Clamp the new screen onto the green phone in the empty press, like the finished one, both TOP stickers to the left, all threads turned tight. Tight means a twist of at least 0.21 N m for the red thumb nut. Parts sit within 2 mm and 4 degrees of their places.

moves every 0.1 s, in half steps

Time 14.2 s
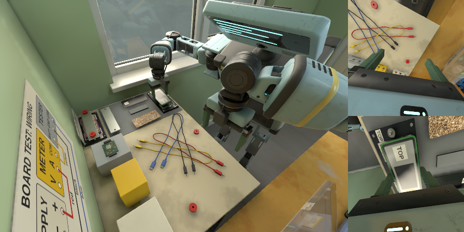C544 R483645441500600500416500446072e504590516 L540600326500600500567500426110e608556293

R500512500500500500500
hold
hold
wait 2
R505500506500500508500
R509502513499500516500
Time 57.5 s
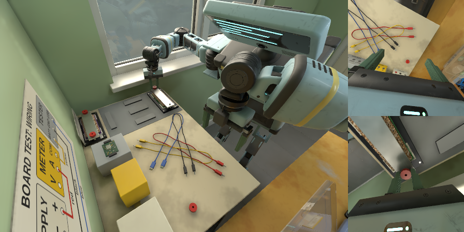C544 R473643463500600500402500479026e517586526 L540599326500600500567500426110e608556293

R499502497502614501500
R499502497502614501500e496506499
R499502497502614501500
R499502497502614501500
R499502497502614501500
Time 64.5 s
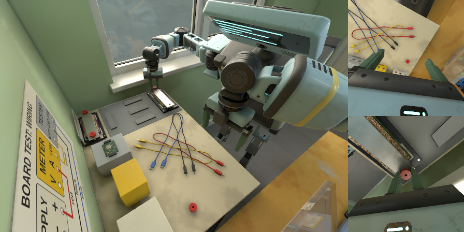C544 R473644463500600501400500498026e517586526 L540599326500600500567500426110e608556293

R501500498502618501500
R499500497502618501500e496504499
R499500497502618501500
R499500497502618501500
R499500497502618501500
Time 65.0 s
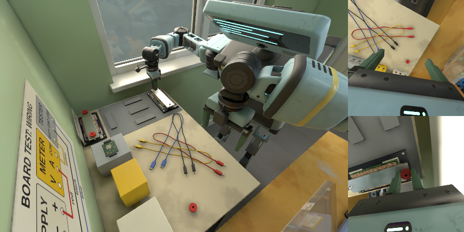C544 R473644462501600501453500588026e517586525 L540600326500600500567500426110e608556293

R499500497502618501500e498504499
R499500497502618501500
R498500499504618501500
R498500499504618501500
R498500499504620501500e498502499
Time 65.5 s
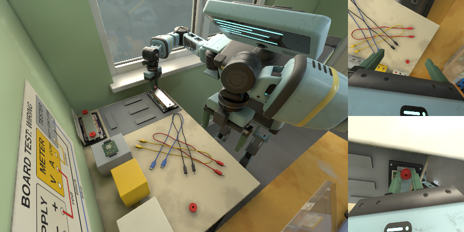C544 R473644462501600500567500575026e517585526 L540600326500600500568500426110e608556293

R498500499502620501500
R498500499502618501500
R500500500502618501500e500502500
R500500500502610501500
R500500500503568499500
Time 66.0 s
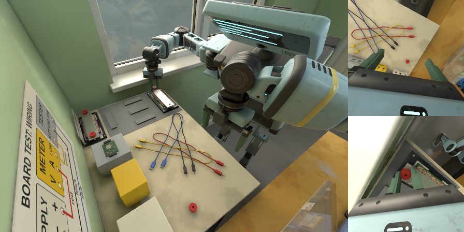C544 R473644462500600499598500480026e518586526 L540600326500600500568500426110e608556293

R500500500503526499500
hold
R500500500500500500500
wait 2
R500500500500500500510
R500500500500500500509
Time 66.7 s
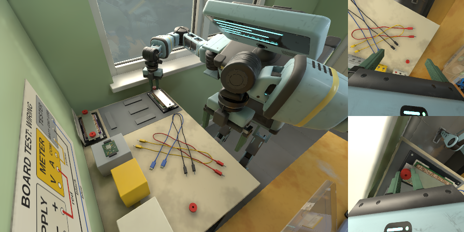C544 R473644462500600500597500475026e517585526 L540600326500600500567500426110e608556293

hold
hold
R500500500500490500500
R500500500500450500500
R500500500498408499500
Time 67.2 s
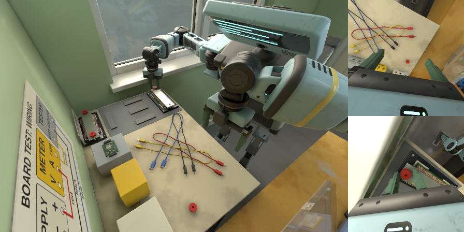C544 R473644462500600500598500483035e517585525 L540600326500600500567500426110e608556293

R500500500499386497500e498504499
R500500500500382500500
R501500498498382499500
R500500500498382499500e497504497
R500500500500382500500
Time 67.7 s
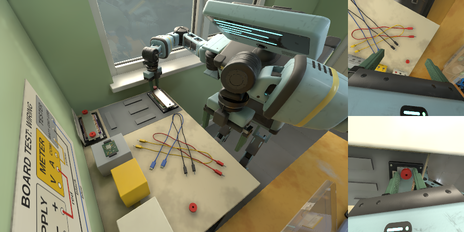C544 R473644462501600500563499577035e517586525 L540600326500600500567500426110e608556293

R500500500500382500500
R502500501498382499500e499504497
R500500500498382499500
R499500502498382499500
R499500502500382500500
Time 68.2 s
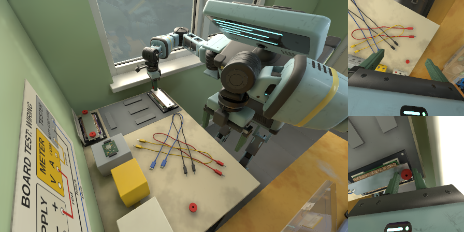C544 R473644462500600501459499591035e517586525 L540600326500600500567500426110e608556293

R500500500500382500500e500502500
R500500500498382499500
R500500500499382497500e501506503
R500498500498382499500
R498500499498382499500
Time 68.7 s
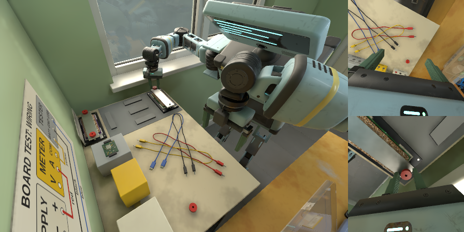C544 R473644462500600500400500493035e517586525 L540599326500600500567500426110e608556293

R500500500500382500500e500502500
R500500500500382500500
R500500500498382499500
R500500500499382497500e501504503
R500500500500384500500
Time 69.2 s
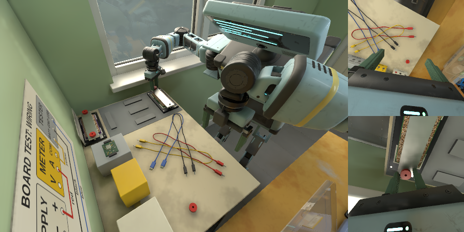C544 R473644462500600500452500412035e517587526 L540600326500600500567500426110e608556293

R500500500500382500500
R500500500500382500500
R500500500498382499500e500508500
R500500500499390497500
R500500500500430500500
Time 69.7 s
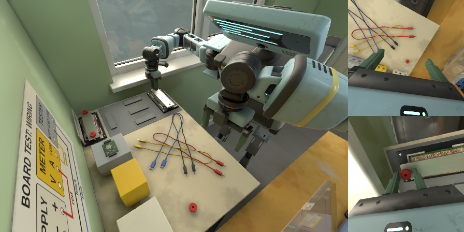C544 R473644462500600500564500423035e517587526 L540600326500600500567500426110e608556293

hold
R500500500500496500500
hold
hold
R500500500500502500481
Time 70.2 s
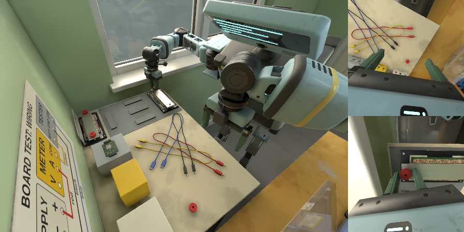C544 R473644462500600500572500431035e517587526 L540600326500600500567500426110e608556293

hold
hold
hold
R501500498500508500500
R501500498500548500500
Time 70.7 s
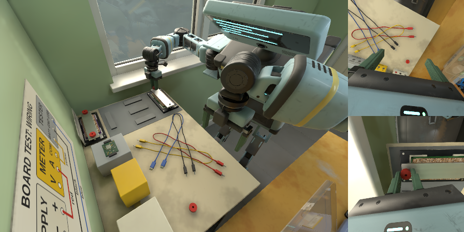C544 R473644462500600500570500429026e517587526 L540600326500600500567500426110e608556293

R500500500500592500500
R500500500502614501500e500500500
R501500498502618501500
R501500498502618501500
R501500498502618501500e498500499
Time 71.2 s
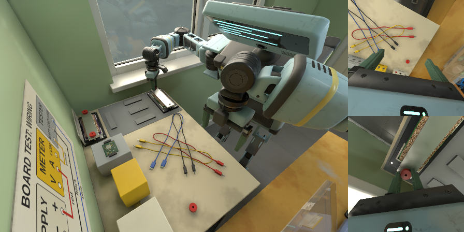C544 R473644462500600500468500405026e518586526 L540599326500600500567500426110e608556293

R501500498502618501500
R501500498502618501500
R501500498502618501500e495504496
R501500498503618499500
R501500498502618501500
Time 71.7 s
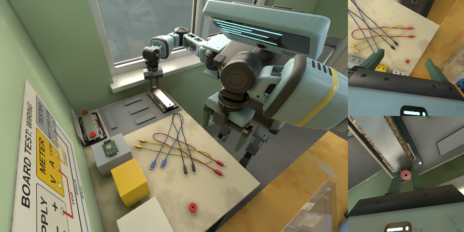C544 R473644462500600500401500487026e517586526 L540599326500600500567500426110e608556293

R501500498502618501500e495502496
R501500498502618501500
R499500497502618501500
R499500497502618501500e495502496
R499500497502618501500
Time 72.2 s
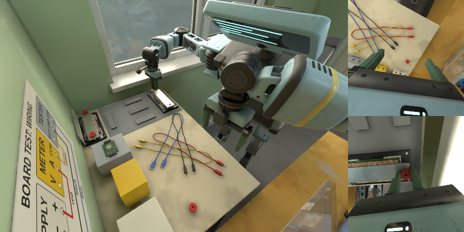C544 R473644462501600501435500576026e517586525 L540600326500600500567500426110e608556293

R499500497502618501500
R499500497501618503500e500500500
R499500497502618501500
R499500497502618501500
R498500499504620501500e498502499
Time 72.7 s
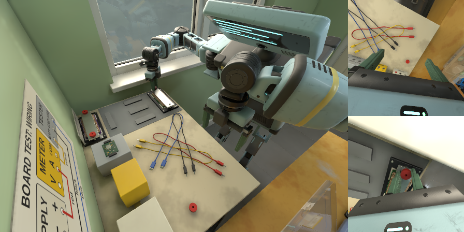C544 R473644462501600500539500592026e517586526 L540599326500600500567500426110e608556293

R498500499504620501500
R498500499502618501500
R500500500502618501500e500498500
R500500500503618499500
R500500500503610499500
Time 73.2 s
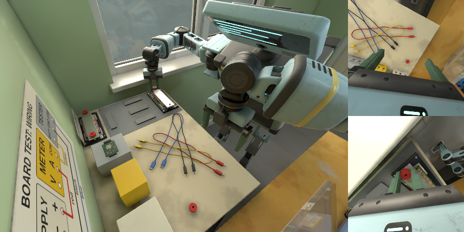C544 R473644462500600499600500496026e518585526 L540600326500600500567500426110e608556293

R500500500502568501500e498506499
R500500500502524501500
R500500500500504500500
hold
R500500500500500500510
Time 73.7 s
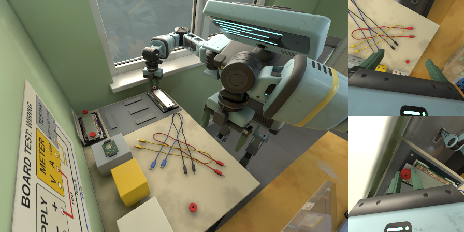C544 R473644462500600500597500476028e518586526 L540600326500600500567500426110e608556293

R500500500500500500509
hold
hold
R500500500500492500500
R500500500501450498500
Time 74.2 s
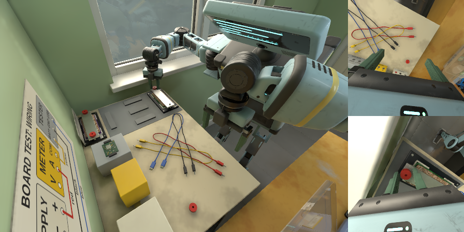C544 R473644462500600500598500483035e518586526 L540600326500600500567500426110e608556293

R500500500501406498500
R500500500498388499500
R500500500498384499500e500504500
R500500500498382499500
R500500500498380499500
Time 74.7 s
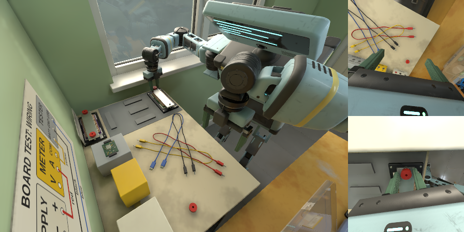C544 R473644462501600500563499577035e517586525 L540600326500600500568500426110e608556293

R500500500498382499500
R500500500500382500500e498502499
R500500500500382500500
R500500500498382499500e500506500
R500500500498382499500
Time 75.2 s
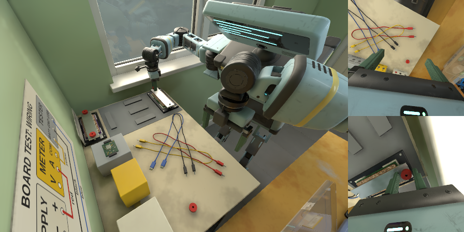C544 R473644462501600501459500591035e517586525 L540600326500600500567500426110e608556293

R500500500498382499500
R500500500498382499500
R500500500498382499500e500504500
R500500500500382500500
R500500500500382500500
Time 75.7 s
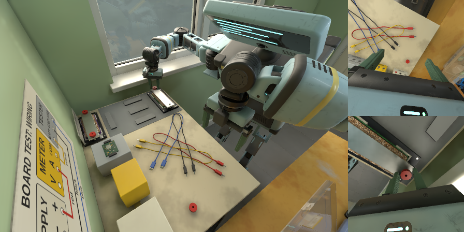C544 R473644462500600501401500515035e517586525 L540599326500600500567500426110e608556293

R500500500498382499500e502502501
R500500500499382497500
R500500500500382500500
R500500500498382499500e503504503
R500500500498382499500
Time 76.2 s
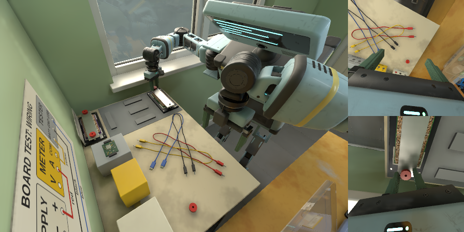C544 R473644462500600500452500412035e517586526 L540600326500600500567500426110e608556293

R498500499498382499500
R500500500500382500500
R500500500500382500500e497504497
R500500500500382500500
R500500500498390499500
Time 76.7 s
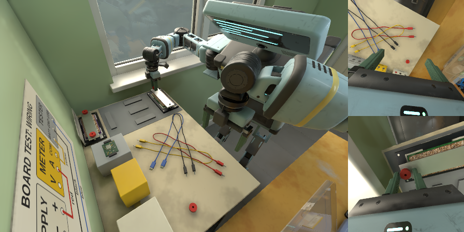C544 R473644462499600500547500412035e517587526 L540600326500600500567500426110e608556293

R502500501501432498500
R500500500500476500500
R498500499500496500500
R500500500
R500500500500500500481
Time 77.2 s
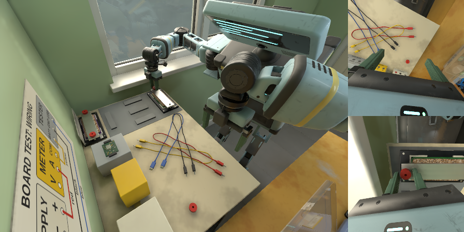C544 R473644462500600500572500430035e517586526 L540600326500600500567500426110e608556293

hold
hold
hold
R500500500500508500500
R500500500500550500500e500506500
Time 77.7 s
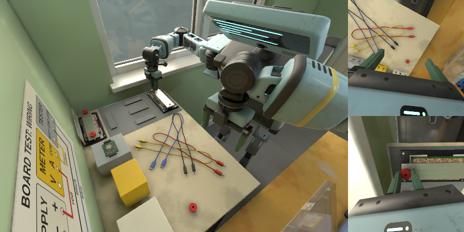C544 R473644462500600500567500426026e517586526 L540600326500600500567500426110e608556293

R500500500500594500500
R500500500502614501500
R503500499502618501500e498504499
R503500499502618501500
R501500498502616501500
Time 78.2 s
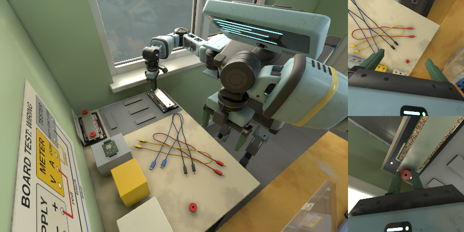C544 R473644462500600500467500405026e518587526 L539599326500600500567500426110e608556293

R501500498502618501500
R501500498502618501500e497500497
R501500498502618501500
R501500498502618501500
R501500498502618501500e496506499
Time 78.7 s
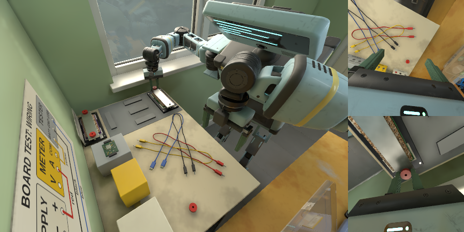C544 R473644463499600501401500487026e518586526 L540599326500600500567500426110e608556293

R501500498502618501500
R499500496502618501500
R499500497502618501500
R499500497502618501500e499502502
R499500497502618501500
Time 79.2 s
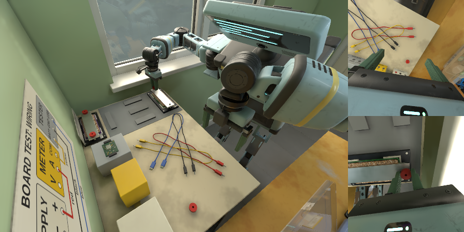C544 R473644463501600501435500576026e517586525 L540600326500600500567500426110e608556293

R499500497502618501500
R499500497502618501500e498504499
R499500497502618501500
R498500499504618501500
R498500499504618501500
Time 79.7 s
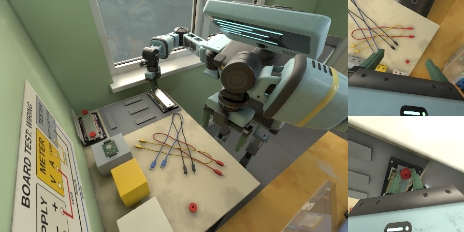C544 R473644462501600499539500592026e517586526 L540600326500600500567500426110e608556293

R498500499504618501500e498502499
R498500499504618501500
R498500499502618501500
R498500499503618499500e498498499
R500500500503610499500
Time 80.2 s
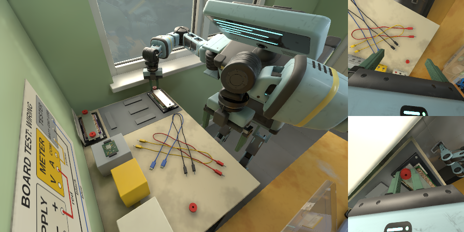C544 R473644462500600500600500496026e517585526 L540600326500600500568500426110e608556293

R500500500502570501500
hold
R500500500500504500500
hold
R500500500500500500510
R500500500500500500509
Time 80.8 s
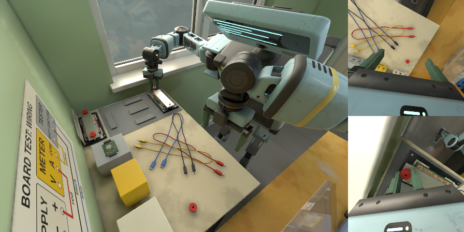C544 R473644462500600500597500475027e517585526 L540600326500600500567500426110e608556293

hold
hold
R500500500500492500500
R500500500500454500500e498508499
R500500500500414500500
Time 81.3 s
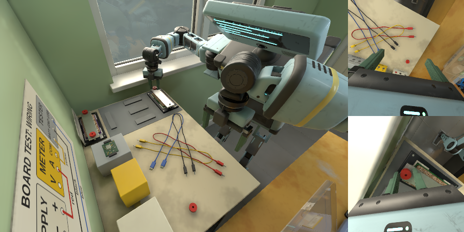C544 R473644462500600500599500490035e517586526 L540600326500600500567500426110e608556293

R500500500500396500500
R500500500501392498500
R500500500498392499500e500506500
R500500500498392499500
R500500500498392499500
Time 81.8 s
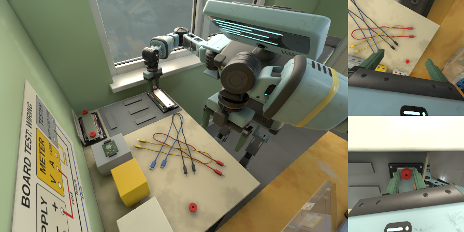C544 R473644462501600500562499578035e517586525 L540600326500600500567500426110e608556293

R500500500500392500500
R500500500500392500500e501502503
R500500500498392499500
R500500500498392499500
R499500502500392500500e500504500
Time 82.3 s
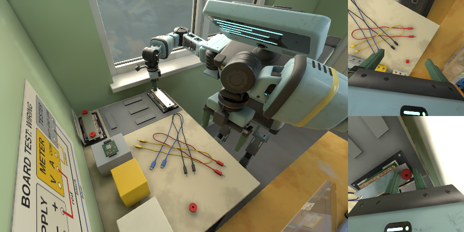C544 R473644462500600501467500594035e517586525 L540600326500600500567500426110e608556293

R500500500500392500500
R500500500499390497500
R500500500499390497500
R500500500498392499500e503504503
R500500500498392499500
